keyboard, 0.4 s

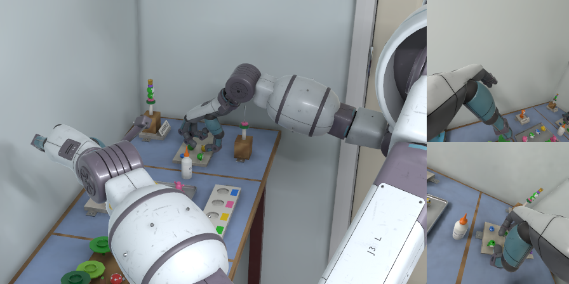R -18 925 1793, 0 100 0, -85 -1 53, 15, tips 24 33 133, 26 83 135, 9 55 92. L -232 633 1187, 6 63 77, 90 29 -31, 119, tips 21 13 152, 30 -130 154, 6 -130 154. Base. Camera 1762, 1 45 89, 100 -2 0

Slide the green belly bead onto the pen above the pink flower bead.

R> a1 f5 s4
